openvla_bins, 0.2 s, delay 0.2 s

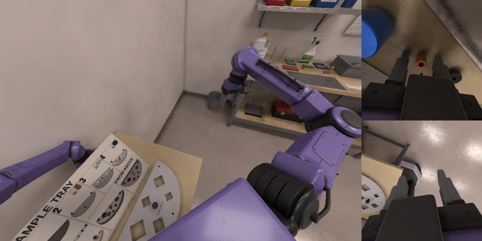R 241 -92 617, 0 66 75, 97 -19 16, 58. L -498 269 710, 0 66 75, -25 -73 64, 46. Base. Camera 733, 0 -66 -75

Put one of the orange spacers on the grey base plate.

128 128 128 128 128 128 157 128 128 128 128 128 128 0 128 128 128
